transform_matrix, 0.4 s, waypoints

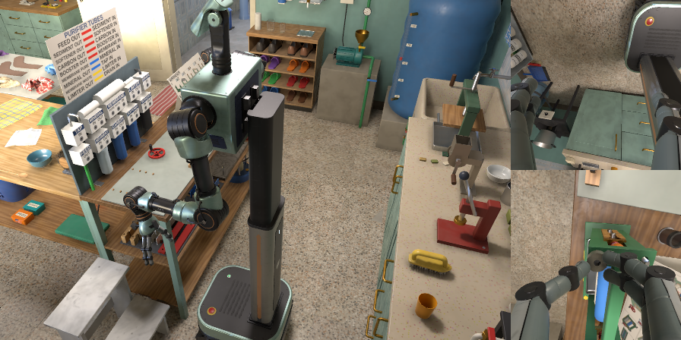R 415 -644 237, 0 0 -100, 98 21 0, 14, tips 0 -15 144, 12 16 145, -12 16 145. L 224 311 77, -36 17 -92, -5 -99 -16, 126, tips 0 75 145, 12 -74 147, -12 -74 147. Base. Camera -485 1157 1293, 27 -74 -62, -94 -34 -1
right matrix: -0.209 0.978 -0.001 0.415 0.978 0.209 -0.002 -0.644 -0.002 -0.002 -1.000 0.237; gripper: 0.014; thumb: 0.000 -0.015 0.144; index: 0.012 0.016 0.145; middle: -0.012 0.016 0.145
left matrix: 0.930 -0.053 -0.363 0.224 0.009 -0.986 0.168 0.311 -0.367 -0.159 -0.916 0.077; gripper: 0.126; thumb: 0.000 0.075 0.145; index: 0.012 -0.074 0.147; middle: -0.012 -0.074 0.147
base: 0.000 0.000 0.000

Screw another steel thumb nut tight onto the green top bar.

right matrix: -0.909 0.417 -0.001 0.416 0.417 0.909 0.000 -0.646 0.001 -0.001 -1.000 0.237; gripper: 0.002; thumb: 0.000 -0.011 0.142; index: 0.012 0.012 0.145; middle: -0.012 0.013 0.145
left matrix: 0.930 -0.053 -0.363 0.224 0.009 -0.986 0.167 0.311 -0.367 -0.159 -0.917 0.077
